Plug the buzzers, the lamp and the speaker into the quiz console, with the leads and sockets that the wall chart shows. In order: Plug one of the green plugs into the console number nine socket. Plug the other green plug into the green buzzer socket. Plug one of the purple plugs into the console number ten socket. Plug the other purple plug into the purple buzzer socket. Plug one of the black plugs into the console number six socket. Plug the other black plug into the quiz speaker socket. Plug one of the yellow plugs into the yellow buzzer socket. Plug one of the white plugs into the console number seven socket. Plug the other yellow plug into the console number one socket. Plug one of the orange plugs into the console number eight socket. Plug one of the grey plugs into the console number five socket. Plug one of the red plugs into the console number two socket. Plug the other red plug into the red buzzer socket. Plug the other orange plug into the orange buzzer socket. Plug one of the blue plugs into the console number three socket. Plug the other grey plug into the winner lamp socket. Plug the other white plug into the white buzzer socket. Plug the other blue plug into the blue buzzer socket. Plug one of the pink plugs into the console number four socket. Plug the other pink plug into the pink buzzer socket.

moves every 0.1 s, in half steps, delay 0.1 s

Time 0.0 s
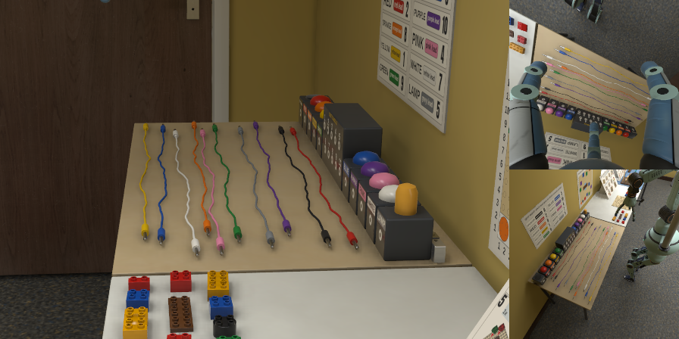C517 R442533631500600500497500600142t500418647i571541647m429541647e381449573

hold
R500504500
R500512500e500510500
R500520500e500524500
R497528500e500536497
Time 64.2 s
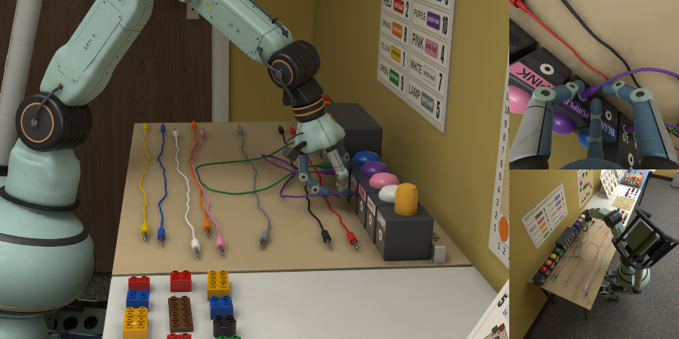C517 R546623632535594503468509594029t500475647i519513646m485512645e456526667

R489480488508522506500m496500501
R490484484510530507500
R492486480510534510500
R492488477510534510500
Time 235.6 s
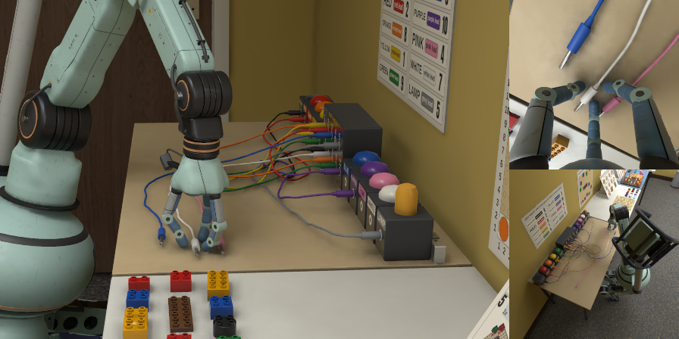C517 R484632584496600501597503524030t500476647i520512646m480511646e448525647

Rm499501501
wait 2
Rt500506500i497499501m503499501
hold
Rt500506500i497498501
Rt500506499i496498500m504499500
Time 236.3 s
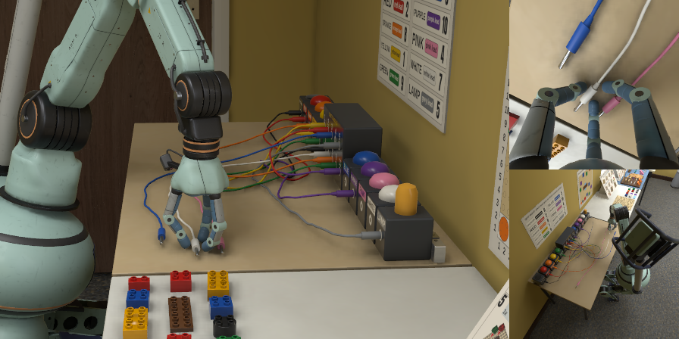C517 R484632584497600501597503524026t500481647i519511646m481510646e448525647

Rt500506500i496498500m504498501
Rt500505500i496498500
Rt500501499i499500500m500499500
Rt500512493i486491492m514491492
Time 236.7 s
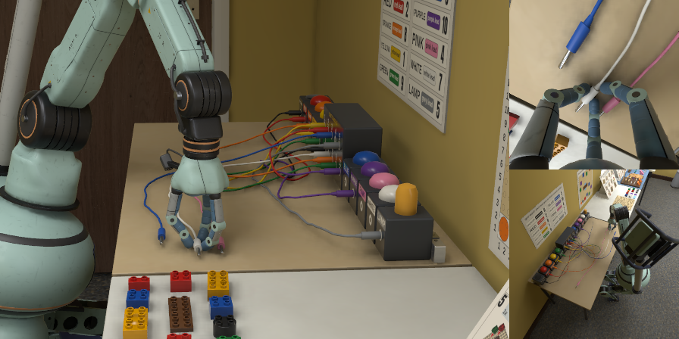C517 R484632584497600501597503524019t500485648i516509647m484509647e448525647

Rt500523485i473484480m527484480
Rt500531479i466479470m535479470
Rt500529480i469480472m529480474
Ri472481475m523481478
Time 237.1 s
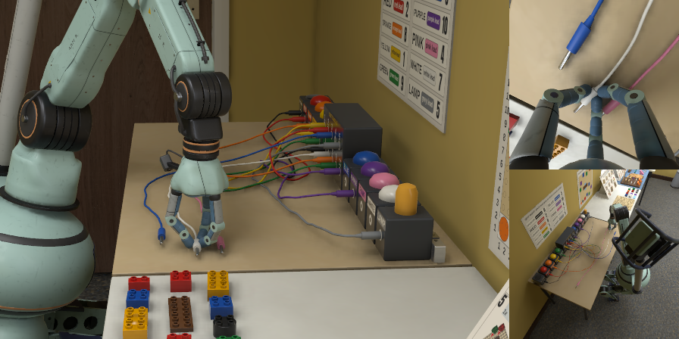C517 R484632584496600501597503524008t500487645i509508643m496509642e448525647

Rt500528481
hold
hold
R508490503
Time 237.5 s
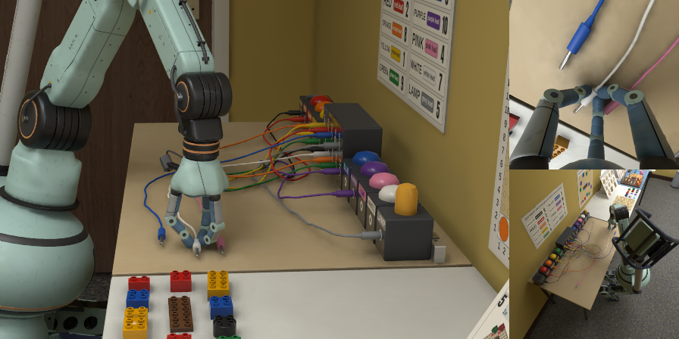C517 R484632584496600501597504524007t500488645i509509643m497509641e448525647

R517476503500498500500
R523466503500488500500t500526483i474482478m519481481
R525464506501478499500t500521488i480485485m513485488
R528466506501470499500t500520489i481485486
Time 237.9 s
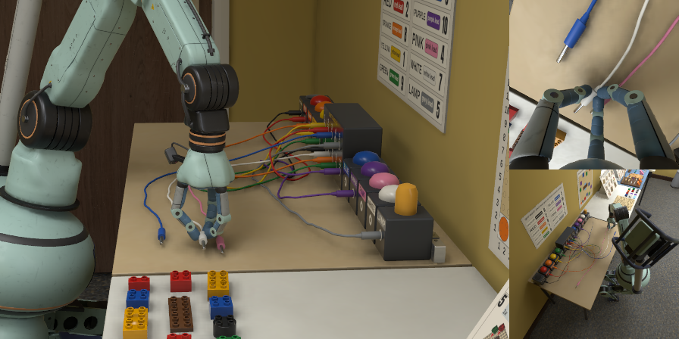C517 R487628584496600500596504528007t500488645i509509643m497509641e448525649

R534466506501466499500m512485488
R538470508501464499500i480485485m513485488
R539474509501464499500
R539478509501464499500
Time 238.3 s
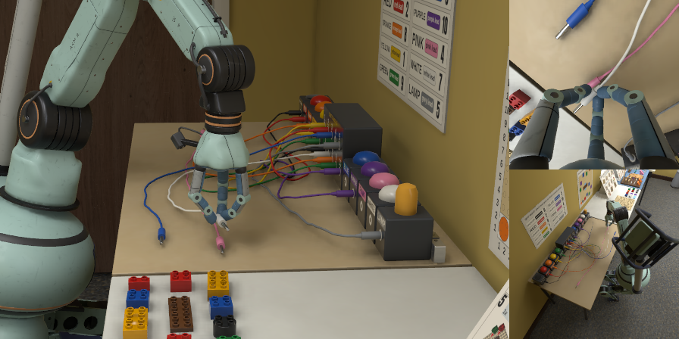C517 R494621586497600500586502550008t500487646i509508644m497509642e449525650

R542484509500462500500
R545488509500462500500
R548490510501464499500
R546494511501464499500
